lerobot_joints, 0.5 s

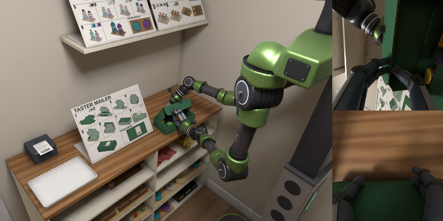R joints -15 35 56 36 -67 84, 740 -2 924, 41 -1 -91, 8 -100 5, 104, tips 0 -61 146, 12 60 147, -12 60 147. L joints -26 -4 84 -71 -27 77, 624 72 991, 92 0 38, 38 1 -92, 1, tips 0 10 146, 12 -8 146, -12 -8 147. Torso joints 702. Base. Camera -274 940 1845, 62 -55 -56, -63 -77 6
{"right_j1.pos": -14.8, "right_j2.pos": 35.3, "right_j3.pos": 56.5, "right_j4.pos": 36.2, "right_j5.pos": -66.6, "right_j6.pos": 83.8, "right_grip.pos": 82, "right_thumb_x.pos": 0.0, "right_thumb_y.pos": -61.0, "right_thumb_z.pos": 145.6, "right_index_x.pos": 11.5, "right_index_y.pos": 59.5, "right_index_z.pos": 146.7, "right_middle_x.pos": -11.5, "right_middle_y.pos": 60.2, "right_middle_z.pos": 146.8, "left_j1.pos": -25.9, "left_j2.pos": -3.9, "left_j3.pos": 84.0, "left_j4.pos": -71.1, "left_j5.pos": -26.6, "left_j6.pos": 77.2, "left_grip.pos": 1, "left_thumb_x.pos": 0.0, "left_thumb_y.pos": 9.9, "left_thumb_z.pos": 146.0, "left_index_x.pos": 11.5, "left_index_y.pos": -8.0, "left_index_z.pos": 146.2, "left_middle_x.pos": -11.5, "left_middle_y.pos": -7.7, "left_middle_z.pos": 146.8, "t1.pos": 701.5, "forward.pos": 0.0, "left.pos": 0.0, "turn_left.pos": 0.0}

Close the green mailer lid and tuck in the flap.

{"right_j1.pos": -15.1, "right_j2.pos": 32.0, "right_j3.pos": 61.1, "right_j4.pos": 36.2, "right_j5.pos": -64.4, "right_j6.pos": 81.5, "right_grip.pos": 83, "right_thumb_x.pos": 0.0, "right_thumb_y.pos": -62.0, "right_thumb_z.pos": 145.4, "right_index_x.pos": 11.5, "right_index_y.pos": 59.9, "right_index_z.pos": 146.7, "right_middle_x.pos": -11.5, "right_middle_y.pos": 60.6, "right_middle_z.pos": 146.8, "left_j1.pos": -25.0, "left_j2.pos": -3.8, "left_j3.pos": 100.4, "left_j4.pos": -21.7, "left_j5.pos": -56.1, "left_j6.pos": 30.6, "left_grip.pos": 21, "left_thumb_x.pos": 0.0, "left_thumb_y.pos": 21.0, "left_thumb_z.pos": 145.3, "left_index_x.pos": 11.5, "left_index_y.pos": -23.3, "left_index_z.pos": 146.3, "left_middle_x.pos": -11.5, "left_middle_y.pos": -22.8, "left_middle_z.pos": 145.8, "t1.pos": 701.4, "forward.pos": 0.0, "left.pos": 0.0, "turn_left.pos": 0.0}
